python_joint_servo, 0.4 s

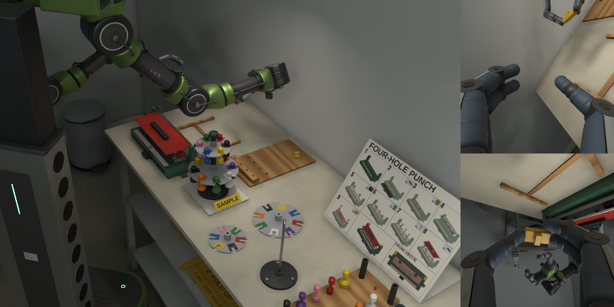R joints 47 36 60 60 -92 155, 560 -493 981, 1 74 -68, -100 -1 -2, 28, tips 0 -24 145, 12 18 145, -12 23 147. L joints -33 24 83 38 -83 -8, 582 -263 1042, 44 -86 -25, -58 -5 -81, 46, tips 0 32 146, 12 -31 147, -12 -31 147. Torso joints 675. Base. Camera -1244 -863 2038, 79 17 -58, 22 -97 2
right.servo_j([0.822, 0.624, 1.051, 1.039, -1.598, 2.700])
right.gripper.move(0.028)
right.move_thumb(0.000, -0.024, 0.145)
right.move_index(0.012, 0.018, 0.145)
right.move_middle(-0.012, 0.023, 0.147)
left.servo_j([-0.573, 0.424, 1.450, 0.656, -1.453, -0.136])
left.gripper.move(0.046)
left.move_thumb(0.000, 0.032, 0.146)
left.move_index(0.012, -0.031, 0.147)
left.move_middle(-0.012, -0.031, 0.147)
torso.move(0.675)
base.move(0.000, 0.000, 0.000)

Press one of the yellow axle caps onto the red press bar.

right.servo_j([0.720, 0.593, 1.004, 1.524, -1.695, 2.701])
right.gripper.move(0.013)
right.move_thumb(0.000, -0.020, 0.145)
right.move_middle(-0.012, 0.014, 0.144)
left.servo_j([-0.516, 0.454, 1.259, 0.830, -1.194, -0.978])
left.move_thumb(0.000, 0.032, 0.145)
